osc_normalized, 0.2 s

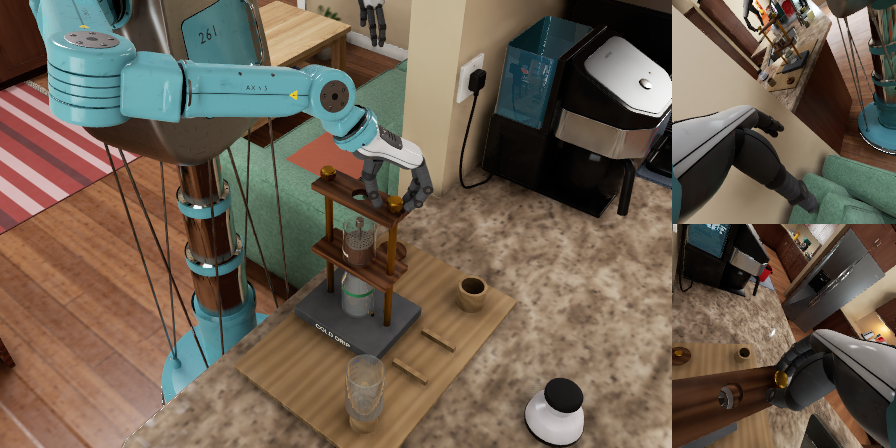R 531 -199 330, 0 0 -100, 88 47 -1, 30, tips 16 24 124, 22 69 125, 4 69 125. L 200 510 244, 0 0 -100, -64 77 0, 96, tips 15 12 123, 21 -106 124, 4 -106 125. Base. Camera 772 -912 938, -32 68 -66, 91 42 -1

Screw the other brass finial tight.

[0.001, -0.001, 0.002, -0.005, -0.001, 0.418, 0.36, 0.000, 0.000, 0.000, 0.000, 0.000, 0.000, 0.000, 0.000, 0.000, 0.000, 0.000, 0.000, 0.000, 0.000, 0.000, -1.00, 0.000, 0.000, 0.000, 0.000, 0.000, 0.000, 0.000, 0.000, 0.000, 0.000, 0.000, 0.000]
